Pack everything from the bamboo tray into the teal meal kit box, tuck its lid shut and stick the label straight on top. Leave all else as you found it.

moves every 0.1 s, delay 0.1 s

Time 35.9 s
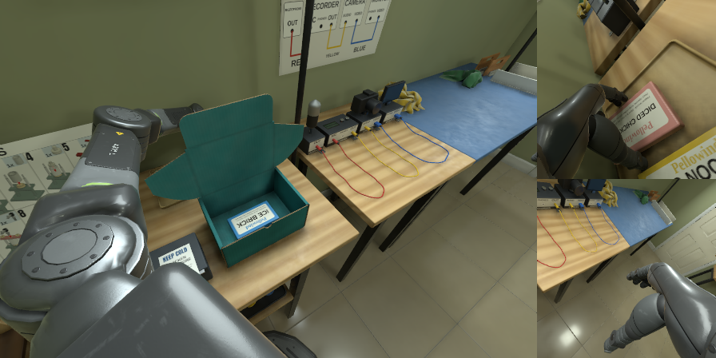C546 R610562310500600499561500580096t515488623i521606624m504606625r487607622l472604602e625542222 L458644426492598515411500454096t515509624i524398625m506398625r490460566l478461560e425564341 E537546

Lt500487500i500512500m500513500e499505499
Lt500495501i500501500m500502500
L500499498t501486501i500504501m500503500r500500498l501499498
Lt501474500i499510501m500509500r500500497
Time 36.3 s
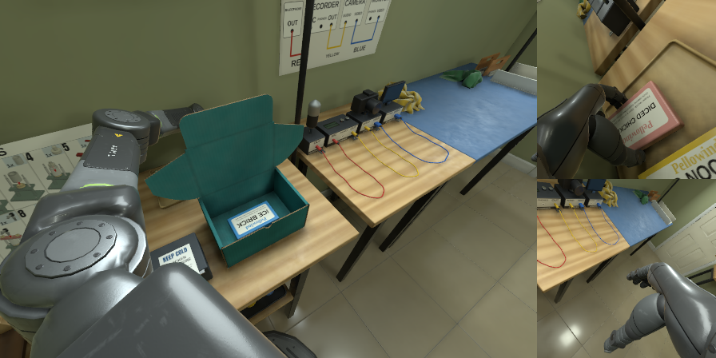C546 R610562310500600499561500580096t515488623i521606624m504606625r487607622l472604602e625542222 L458644426492598515411500454078t515499624i524407625m506407625r490460566l478461560e425566341 E537546

Lt501471499i499514501m500513499l501500497
Lt502470497i499517500m500516498r500500497l500500497
Lr500500497
Lr500500497l500500498
Lm499515499r500500497l501499498
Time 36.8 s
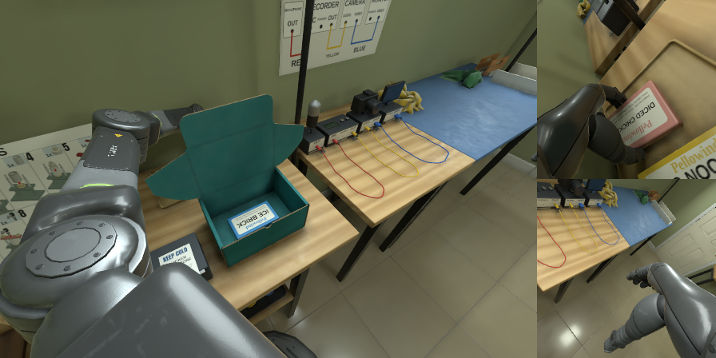C546 R610563310500600499561500580096t515488623i521606624m504606625r487607622l472604602e625542222 L458644426492598515411500454074t515497625i524408625m507407625r491460562l479460556e425566341 E537546

hold
L500499499r499499498l500499498
hold
L500497499
L500492498r500499499l500499498
L500484498
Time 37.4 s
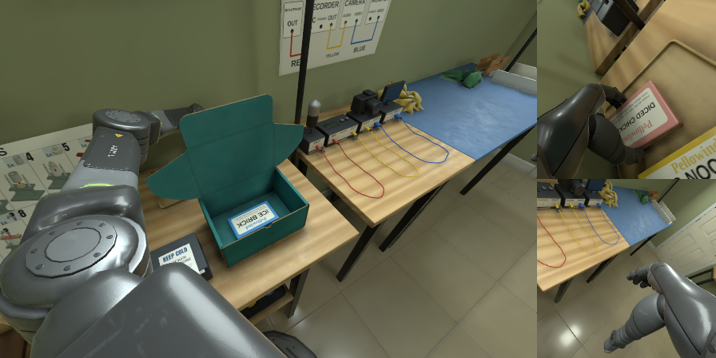C546 R610563310500600499561500580096t515488623i521606624m504606625r487607622l472604602e625542222 L458644426492598515411500454074t515497624i524408625m506408625r490459558l478459552e425566341 E537546

L501475498
L505470492r500499499
L510471482
L513475476
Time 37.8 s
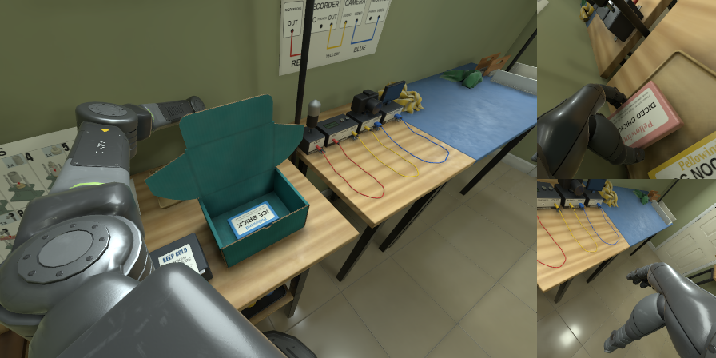C546 R610563310500600499561500580096t515488623i521606624m504606625r487607622l472604602e625542222 L459636425492598515411500454074t515497624i524408625m506408625r490458556l478458551e421561339 E537546

L512482477
L509488484
hold
hold
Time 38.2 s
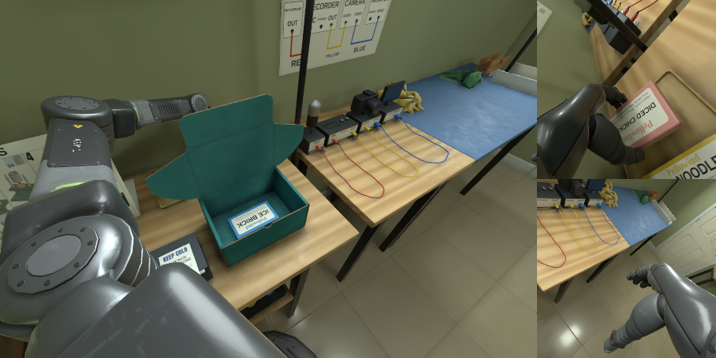C546 R610562310500600499561500580096t515488623i521606624m504606625r487607622l472604602e625542222 L463630418492598516411500454074t515497624i524408625m506408625r490458556l478458551e413556336 E537546

hold
hold
B500500501
B498499510
B495498527
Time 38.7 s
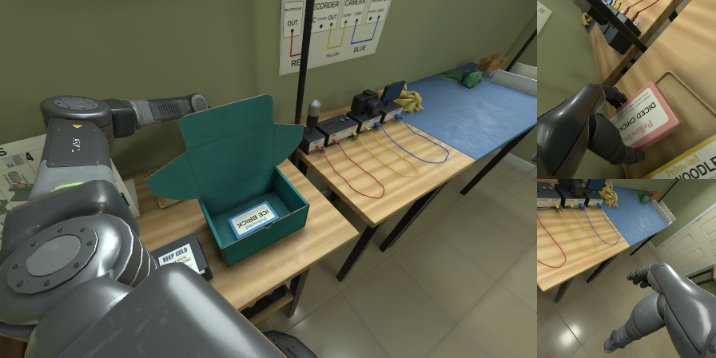C546 R610563310500600499561500580096t515488623i521606624m504606625r487607622l472604602e625542222 L463630418492598515411500454074t515497624i524408625m506408625r490458556l478458551e413556335 E537546

B492497545
B489496558
B488495563
B489495561
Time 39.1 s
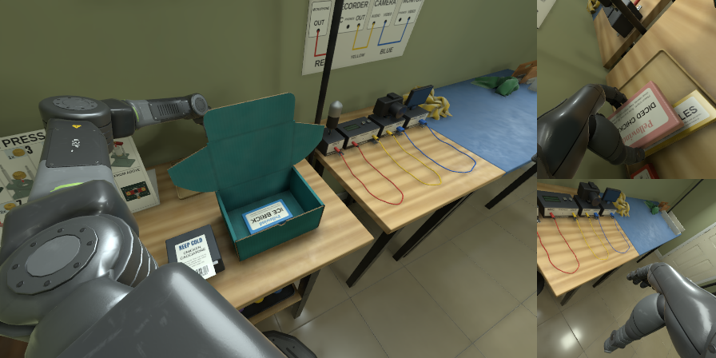C546 R610563310500600499561500580096t515488623i521606624m504606625r487607622l472604602e624542221 L463630417492598515411500454074t515497624i524408625m506408625r490458556l478458551e412556335 E537546

B491496552
B493498536
B497499518
hold
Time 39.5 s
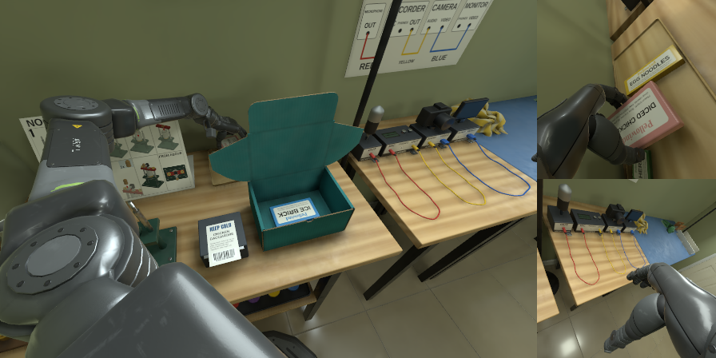C546 R610562310500600499561500580096t515488623i521606624m504606625r487607622l472604602e625542223 L463630418492598516411500454074t515497624i524408625m506408625r490458556l478458551e413556336 E537546

hold
hold
hold
hold
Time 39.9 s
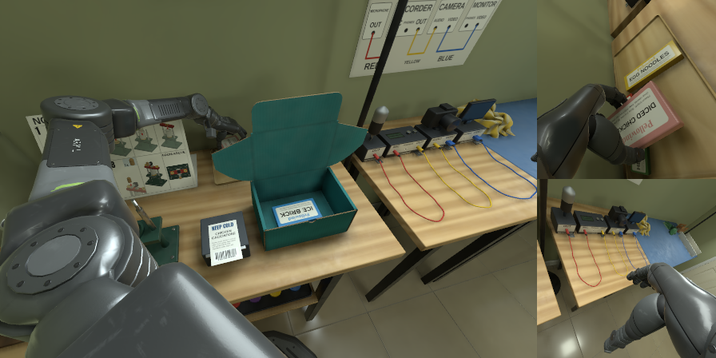C546 R610563310500600499561501580096t515488623i521606624m504606625r487607622l472604602e624542222 L463630418492598515411500454074t515497624i524408625m506408625r490458556l478458551e413556335 E537546

hold
hold
R501499499
Lt501470497m500514499r500499500
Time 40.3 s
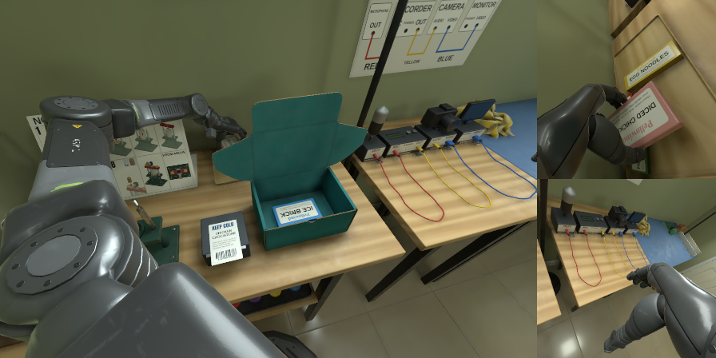C546 R610562310500600499561500580096t515488623i521606624m504606625r487607622l472604602e625542222 L463630418492598515411500454074t515497624i524408625m506408625r490458556l478458551e413556335 E537546

hold
hold
L503488498500499500500
L506477497500498500500
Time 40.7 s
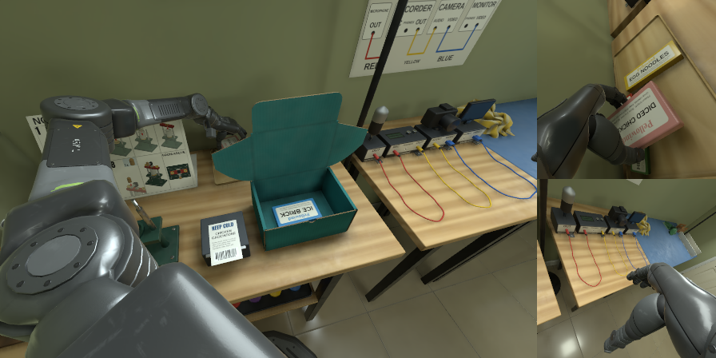C546 R610562310500600499561500580096t515488623i521606624m504606625r487607622l472604602e625542222 L463630418492598515411500454074t515497624i524408625m506408625r490457556l478458551e413556335 E537546

L511461497500496500500
L514451496500495500500
L516443495500494500500
L518440494500493500500
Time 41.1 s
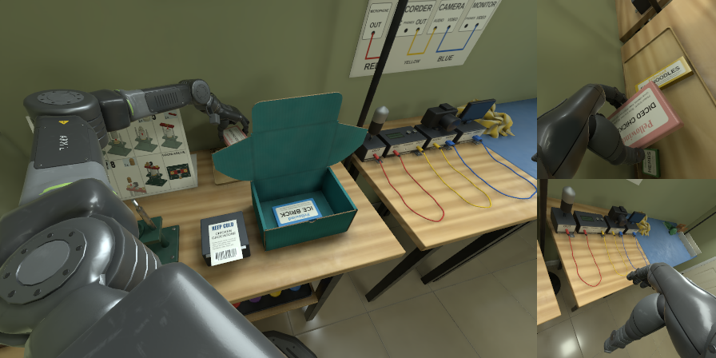C546 R610562310500600499561500580096t515488623i521606624m504606625r487607622l472604602e625542222 L467616417491598515414500449074t515497624i524408625m506408625r490457556l478458551e411553334 E537546

L519438492500493500500
L519438491500493500500e503482500
L519440489500493500500
L520439486500492500500
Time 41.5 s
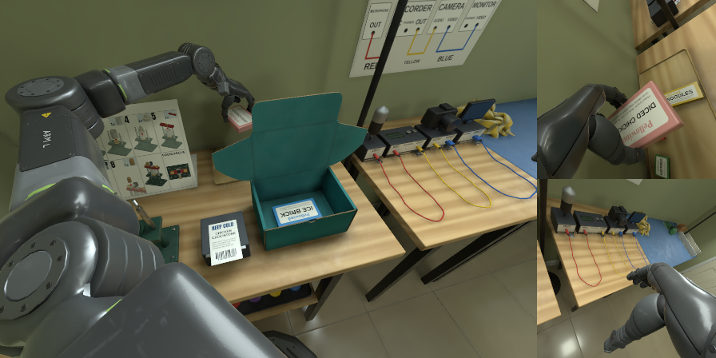C546 R610562310500600499561500580096t515488623i521606624m504606625r487607622l472604602e625542222 L474593414490598514419500441074t515497624i524408625m506408625r490457556l478458551e411547333 E537546

L521442482500491500500
L521443477500490500500
L522447471499489500500
L522450466499488500500
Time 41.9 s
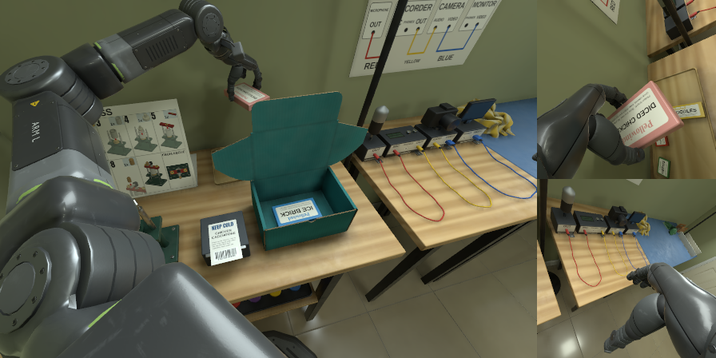C546 R610562310500600499561500580096t515488623i521606624m504606625r487607622l472604602e625542222 L482571408488598513427500432074t515497624i524408625m506408625r490457556l478458551e413541334 E537546

L523455460500488500500
L524459455500488500500e508479500
L525465451500489500500e510477500
L525468449499490500500
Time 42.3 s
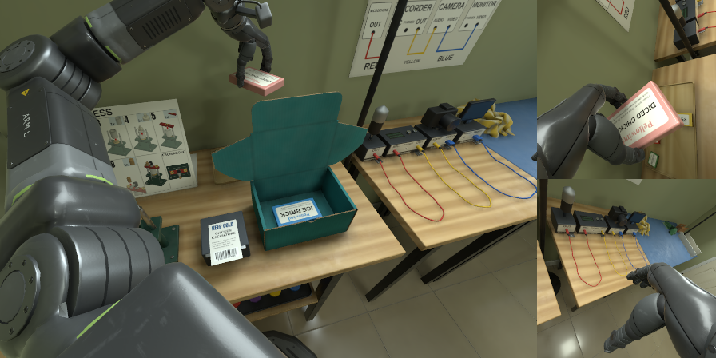C546 R610562310500600499561500580096t515488623i521606624m504606625r487607622l472604602e625542222 L489557395487598511437501422074t515497624i524408625m506408625r490457556l478458551e415535334 E537546

L526473448499493501500
L528473448
L532476449499501500500
L534478450499504500500e522476501
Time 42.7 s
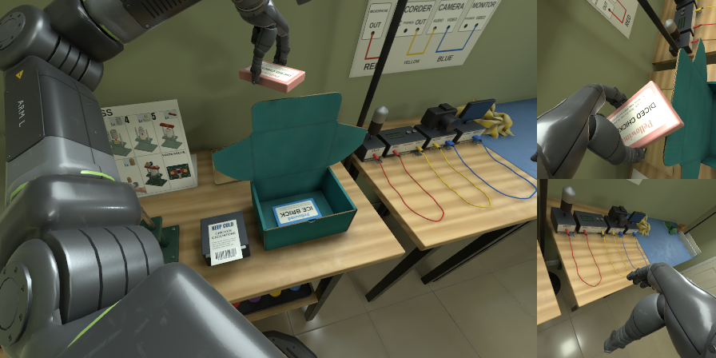C546 R610563310500600499561500580096t515488623i521606624m504606625r487607622l472604602e624542222 L500545374485598510446500416074t515497624i524408625m506408625r490457556l478458551e420527335 E537546

L535486454499506500500e522477500
L533496460500505500500
L528514467500500500500
L523528474500494500500
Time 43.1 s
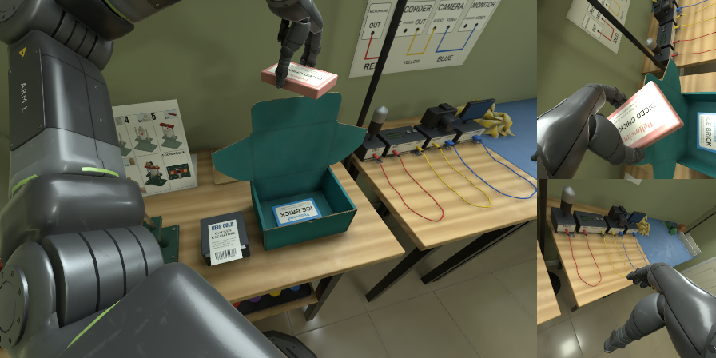C546 R610562310500600499561500580096t515488623i521606624m504606625r487607622l472604602e624542223 L513542358486598511441500420074t515497624i524408625m506408625r490457556l478458551e429518336 E537546

L516544482499487500500
L511553487499482500500e521503508
L506559491500479500500e522506509
L503560493500477500500e524508510
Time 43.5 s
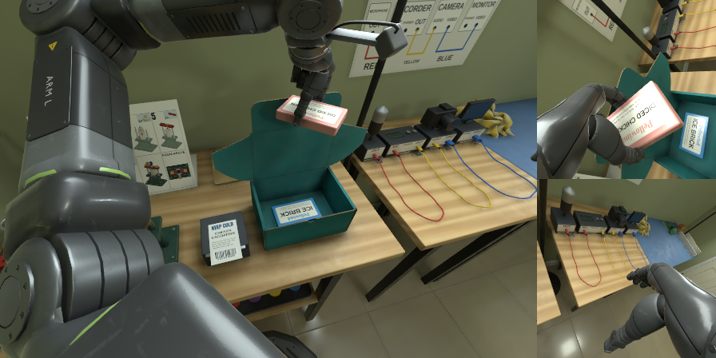C546 R610562310500600499561500580096t515488623i521606624m504606625r487607622l472604602e624542223 L519559351484598507456500410074t515497624i524408625m506408625r490457556l478458551e436518338 E537546

L501561495500477499500e526513512
L500561497500478500500e528516512
L500561498500480500500e528520512
L499561498500480500500e528522511
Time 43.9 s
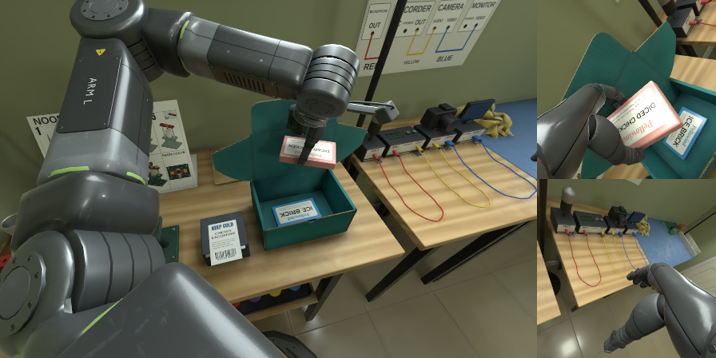C546 R610563310500600499561500580096t515488623i521606624m504606625r487607622l472604602e624542222 L519583350482598503484500401074t515497624i524408625m506408625r490457556l478458551e446523342 E537546

L498560499500481499500e526525510
L498561499500483500500e527528509
L498561499500485500500e525531508
L498561499500487500500e525533506
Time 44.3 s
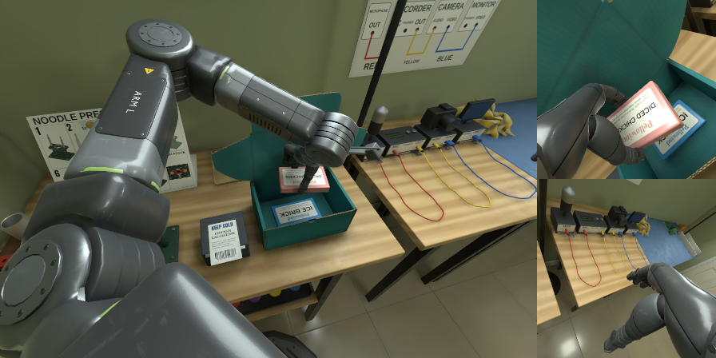C546 R610562310500600499561500580096t515488623i521606624m504606625r487607622l472604602e624542222 L519607350482598498508500400074t515497624i524408625m506408625r490457556l478458551e456532346 E537546

L498560499501488499500e521535505
L498557499501490499500e520535503
L498548499500494500500e516528501
L499536500500497500500
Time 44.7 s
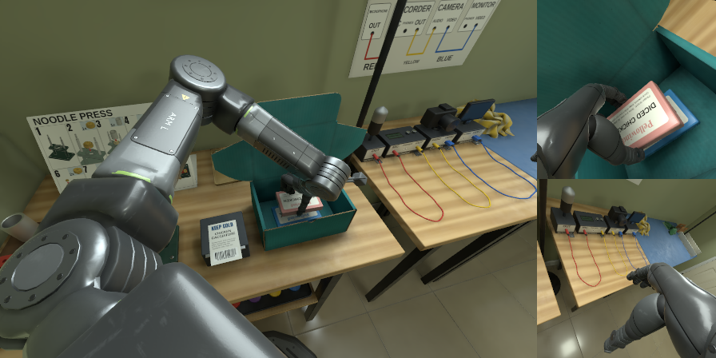C546 R610563310500600499561500580096t515488623i521606624m504606625r487607622l472604602e624542222 L519628349483598496522500402074t515497624i524408625m506408625r490457556l478458551e465545348 E537546

L500523499
L499514499
L499507499
hold
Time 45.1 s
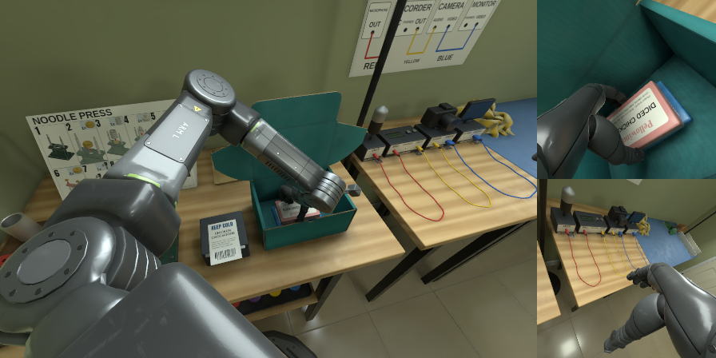C546 R610562310500600499561500580096t515488623i521606624m504606625r487607622l472604602e624542222 L518639349483598496524500403074t515497624i524408625m506408625r490457556l478458551e468551348 E537546

hold
L500499499500499500500t501477499i499512500m500511499
L500497500t500492500i500504500m500504500
Lt500501500i500499500m500499500
L499494499t500501500i500499500m500499500
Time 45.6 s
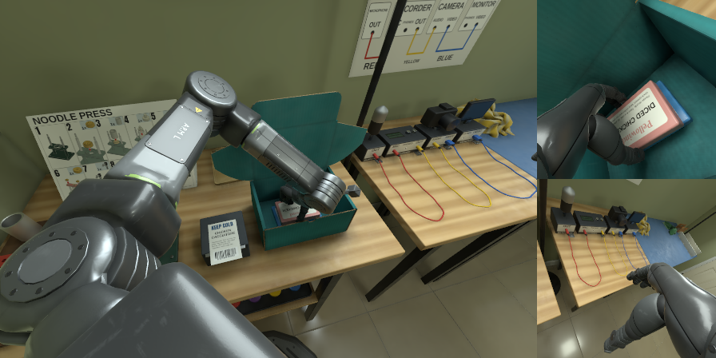C546 R610562310500600499561500580096t515488623i521606624m504606625r487607622l472604602e624542222 L518640349483598496525500403075t515498624i524408625m507407625r490457556l478458551e469552348 E537546

L499485499500501500500t500501500i500498500m500498500
L499473499t500501500i500498500m500498500
L499457499500504500500t500506500i500495500m500495500r500501501l500501501
L498445497500506500500r500500503e482467499
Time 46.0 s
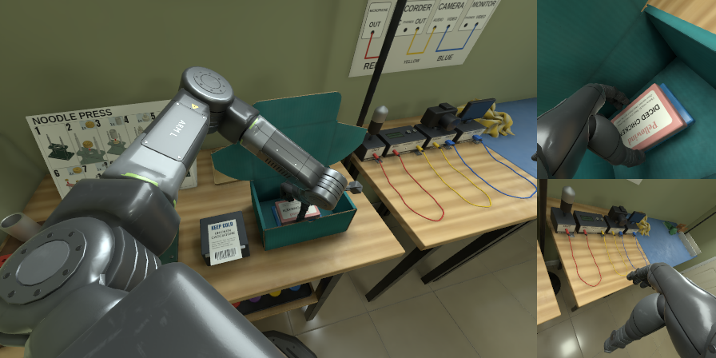C546 R609562310500600499561500580096t515488623i521606624m504606625r487607622l472604602e624542222 L518635349483598496524500403080t514500624i524405625m507405625r490457556l478458551e467549348 E537546

L496437496500509500500i500498500m500498500r500501504l500502505e477462497
L494436495500511500500t501500500l500501504e474462495
L491438495500513500500r500503504l501502504e469467493
L490437495500515500500r500502504l501501503e466470491
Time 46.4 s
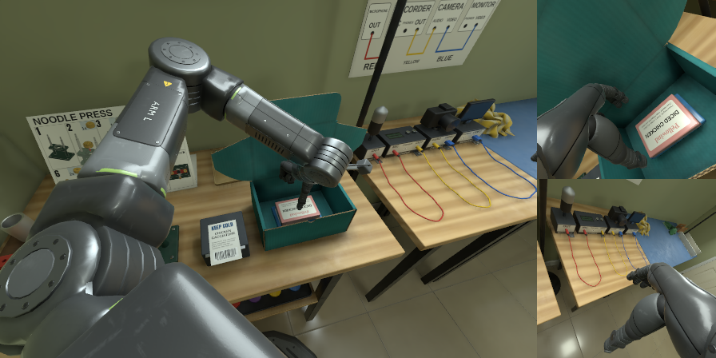C546 R610563310500600499561500580096t515488623i521606624m504606625r487607622l472604602e624542222 L517613349483599498514500401089t515506624i524401625m507401625r490458560l478460555e459537347 E537546

L487438494500516500500r500502503e463474489
L485439493500517501500r500500502l500500502e462476487
L481440492500518501500r500500502
L477441492500518501500l500500501
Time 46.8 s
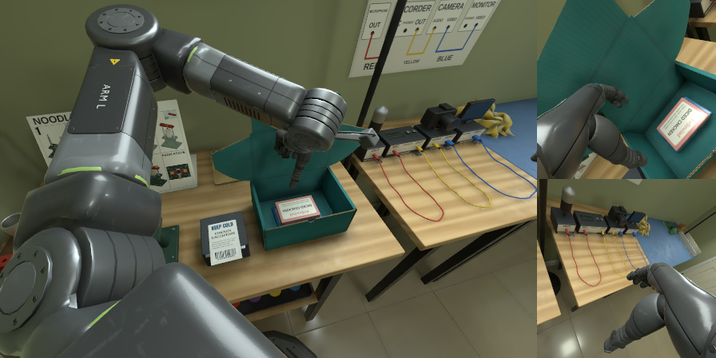C546 R610563310500600499561500580096t515488623i521606624m504606625r487607622l472604602e624542222 L513590347483599502493500400088t515505624i524401625m507401625r490461564l479461558e445526343 E537546

L471444492499518500500l500500501
L466447492499518500500
L460453493500518500500
L454458495500518500500
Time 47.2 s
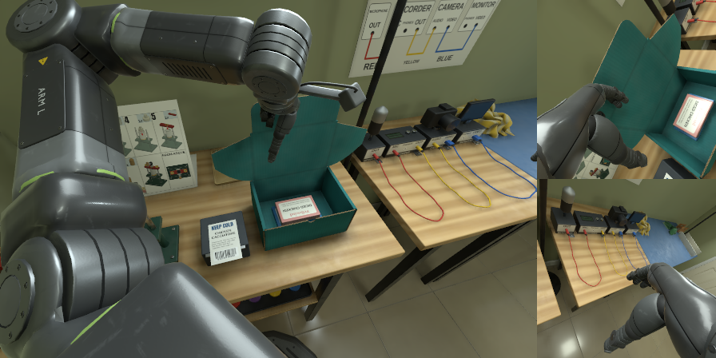C546 R610563310500600499561500580096t515488623i521606624m504606625r487607622l472604602e624542223 L503568344484599505469500405088t515505624i524401625m507401625r490460566l478461559e426524337 E537546

L448468499500518500500
L446479503500517501500
L450494511500515501500
L456506518500514501500
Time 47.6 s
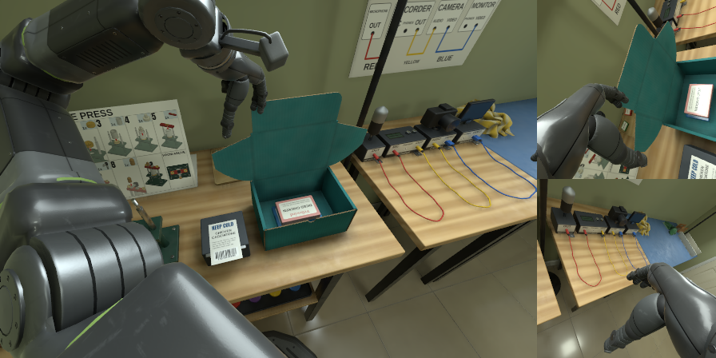C546 R610562310500600499561500580096t515488623i521606624m504606625r487607622l472604602e624542223 L487556344486599509451500413088t515505624i524401625m507401625r490460566l478461559e405536328 E537546

L467519528500512500500
L476530536500512501500
L487538541500511501500
L495541543501510501500
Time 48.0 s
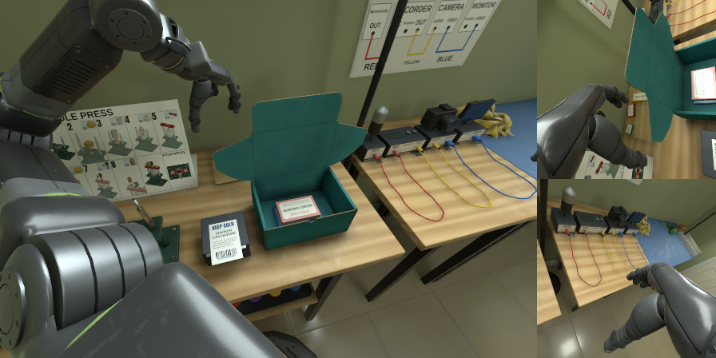C546 R610562310500600499561500580096t515488623i521606624m504606625r487607622l472604602e625542223 L472560352487599511436500423088t515505624i524401625m507401625r490460566l478461559e394553318 E537546

L502542544501509500500e498509495
L507543544501509500500e502504501
L511543543501509500500
L515542542501509500500
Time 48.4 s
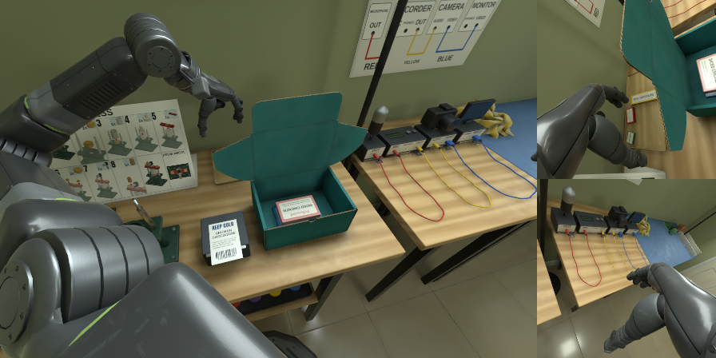C546 R610562310500600499561500580096t515488623i521606624m504606625r487607622l472604602e625542223 L470578371488599512425499434088t515505624i524401625m507401625r490460566l478461559e392557316 E537546

L518543542501509500500
L521541541501509499500
L523541540501509499500
L526540540501510500500
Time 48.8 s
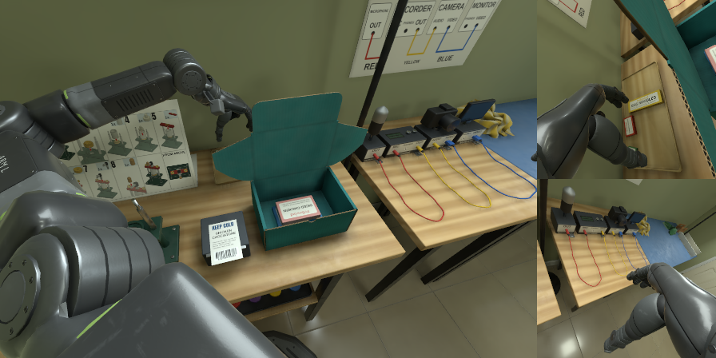C546 R610562310500600499561500580096t515488623i521606624m504606625r487607622l472604602e625542222 L475594387490599513418499443088t515505624i524401625m507401625r490460566l478461559e397551322 E537546

L528540539501511500500
L531539537501511499500
L532540535501511499500
L532542533501512499500
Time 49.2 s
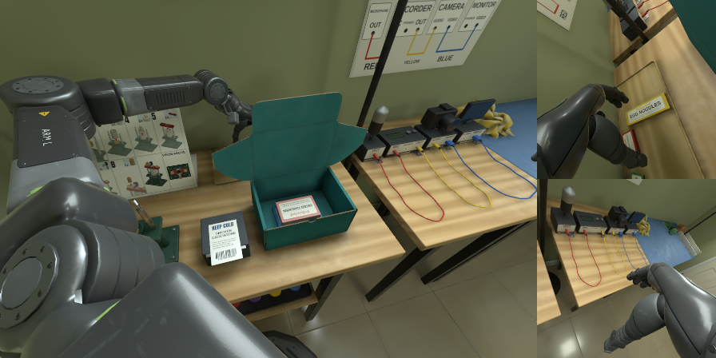C546 R610562310500600499561500580096t515488623i521606624m504606625r487607622l472604602e625542222 L485610402492599515411499455088t515505624i524401625m507401625r490460566l478461559e411546334 E537546

L530544529501512500500
L526545523501511500500
L519540514501508499500
L512532505501505499500
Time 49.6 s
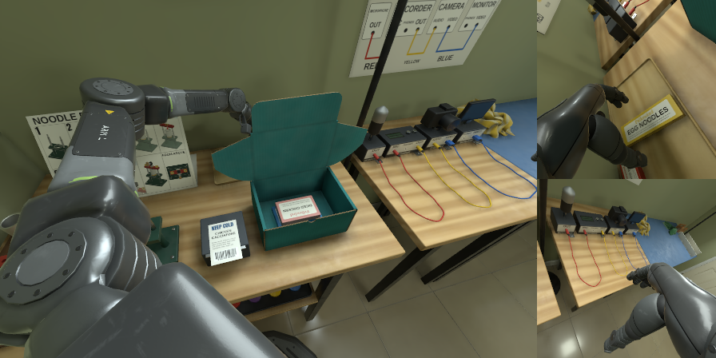C546 R610562310500600499561500580096t515488623i521606624m504606625r487607622l472604602e624542222 L495627414494599516405499469088t515505624i524401625m507401625r490460566l478461559e429553344 E537546

L506518500
L503507498
hold
hold
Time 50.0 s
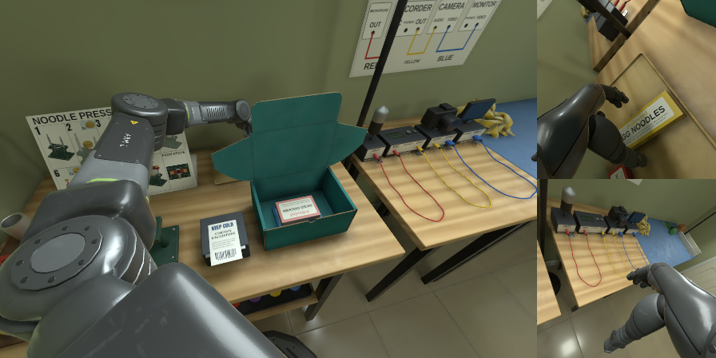C546 R610562310500600499561500580096t515488623i521606624m504606625r487607622l472604602e624542222 L498636416495598517404500473088t515505624i524401625m507401625r490460566l478461559e434560345 E537546

hold
hold
L500505499t500496500i500504500m500503500
L500512499t500494500i500506500m500505500
L500515498t500494500i500506500m500505500
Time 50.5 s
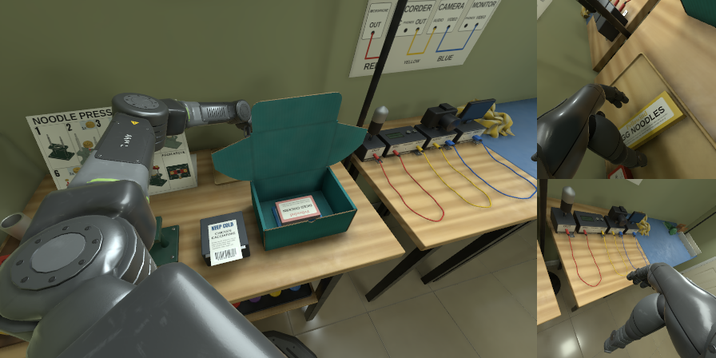C546 R610562310500600499561500580096t515488623i521606624m504606625r487607622l472604602e624542222 L498637416495598517404500473086t515504624i524403625m507402625r490460566l478461559e435560345 E537546

L501512498t500494500i500506500m500505500
L501509499m500505500
L501507499t500495500m500502500r500499500
L500504498t500486500i500507500m500506500r500499498l501499498
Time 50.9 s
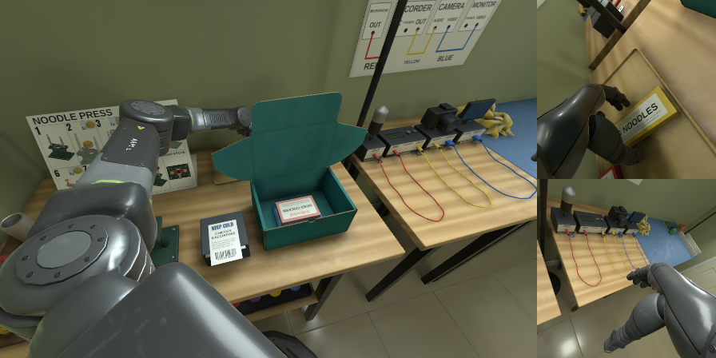C546 R610562310500600499561500580096t515488623i521606624m504606625r487607622l472604602e624542222 L498642416495598517404500473071t515496624i524411625m507409625r490460566l478461559e436564345 E537546

Lt499500500i500501500m500502500r500500501l501500500
Li500499500
Lt500507500l500500501
L500498499m500499500
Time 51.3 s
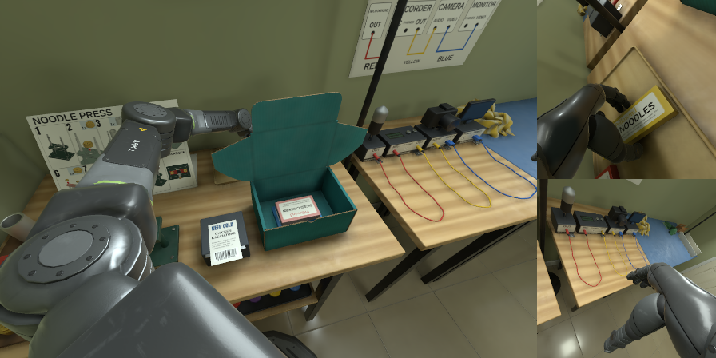C546 R610562310500600499561500580096t515488623i521606624m504606625r487607622l472604602e624542222 L498644416495598517404500473064t515492624i524413625m506412625r491460566l479461559e437565345 E537546

Lt500493500i500507500m500506500
Lt500488500i500512500m500512500
Lt500488500i500512500m500512500
Lt500498500i500501500m500501500
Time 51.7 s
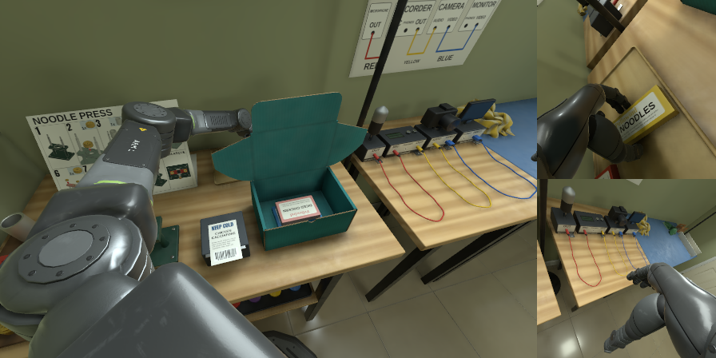C546 R610562310500600499561500580096t515488623i521606624m504606625r487607622l472604602e624542222 L498644416495598517404500473055t515488624i524419625m506418625r491460566l479461559e437565345 E537546

Lt501490499i499504500m500503499r500499498l500500499
Lt501478496i499510499m499509498r500500497l500500497
Lt502472493i499514497m499513496
Lt502474494r500500497l501499497
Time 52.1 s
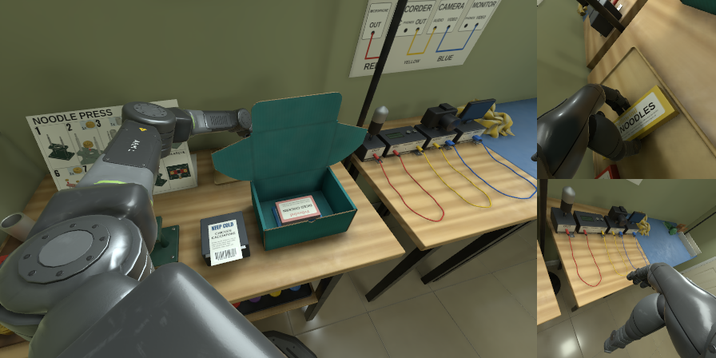C546 R610562310500600499561500580096t515488623i521606624m504606625r487607622l472604602e624542222 L498644416495598517404500473045t515482624i524423626m506422625r491460564l479461557e437565345 E537546

Lt502472493i499517497m500515496r500500497
Ll501499498
Lr499500497l500500498
Ll500500498
L500499499r500500497l500500498
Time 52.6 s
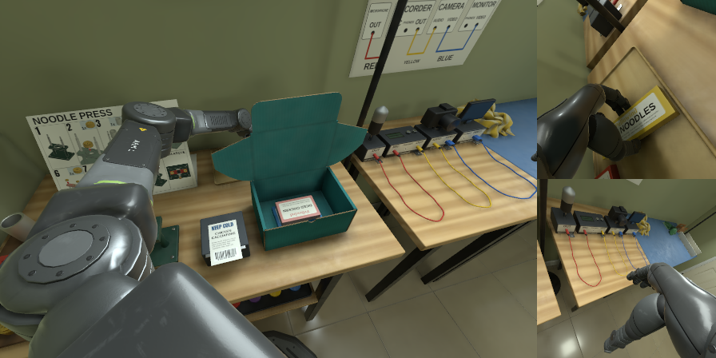C546 R610562310500600499561500580096t515488623i521606624m504606625r487607622l472604602e624542222 L498644416495598517404500473044t515483624i524424625m507423625r490460561l479460554e437565345 E537546

hold
Li498515497r500499498l500499498
hold
L500492499e500494501
L500479498r500499499l500499499e496485501
L497462498500499500500
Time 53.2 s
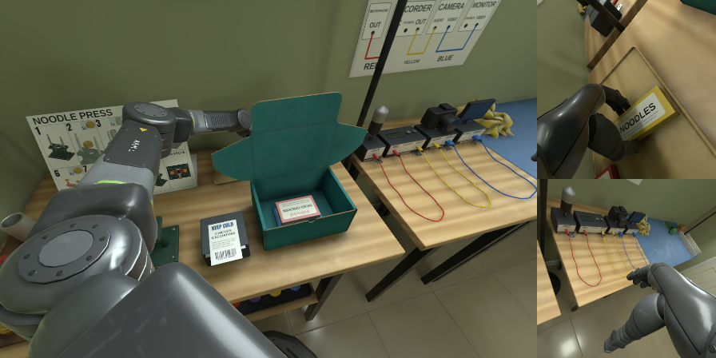C546 R610562310500600499561500580096t515488623i521606624m504606625r487607622l472604602e624542222 L498643416495598517404500473044t515483624i524424625m507423625r490459557l478459551e437564345 E537546

L493449496500497500500
L487443493500496500500t503471492r499498499
L482441490500496500500
L477443488500496500500e469474485
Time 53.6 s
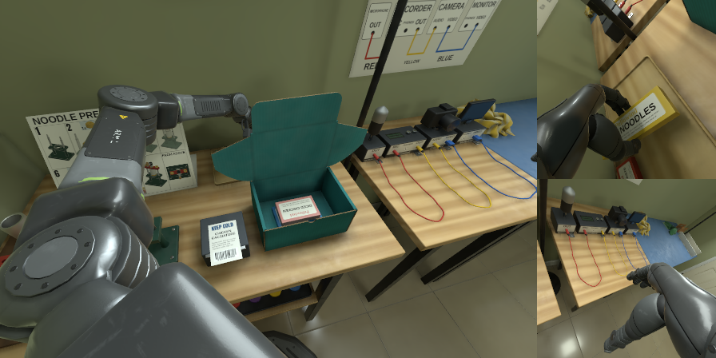C546 R610563310500600499561500580096t515488623i521606624m504606625r487607622l472604602e624542222 L496630416495598517404500471044t515483624i524424625m507423625r490458556l478458551e430554344 E537546

L475445486500496500500
L474447482499495500500
L473448479499494500500
L473449475499494500500
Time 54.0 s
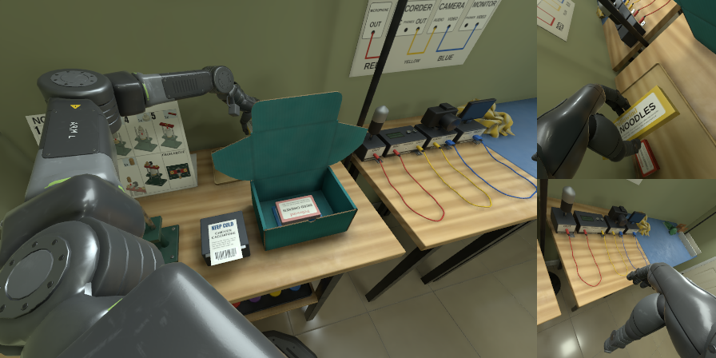C546 R610562310500600499561500580096t515488623i521606624m504606625r487607622l472604602e624542222 L486606411494598517406500465044t515483624i524424625m506423625r490457556l478458550e417546337 E537546

L474451471500493500500
L477452467500493500500
L479453464499492501500
L482455461499492501500
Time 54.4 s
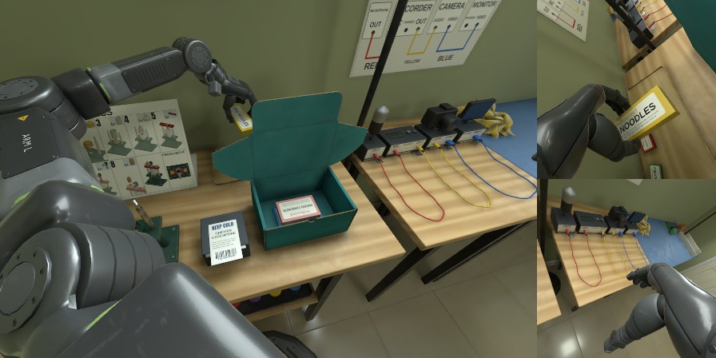C546 R610562310500600499561500580096t515488623i521606624m504606625r487607622l472604602e625542222 L476588401493598516410501456044t515483624i524424625m506423625r490457556l478458550e404547328 E537546

L484457458499492501500
L487459454500491500500
L491460452499491500500
L495463450499490500500
